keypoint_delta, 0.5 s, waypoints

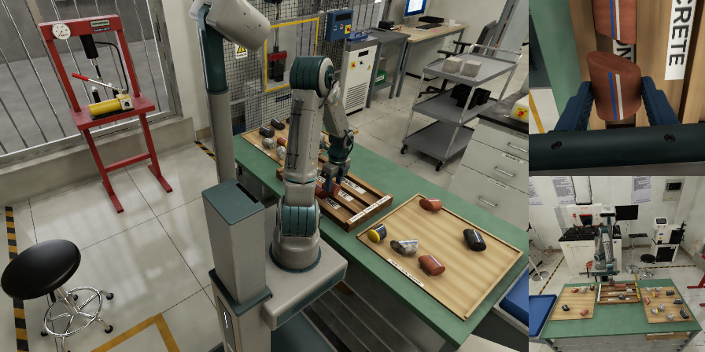R 262 773 949, 0 100 1, 78 0 62, 49. Base. Camera 886, -1 60 80, 100 1 0

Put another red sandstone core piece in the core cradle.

R496498500507500508493500492 B500500500
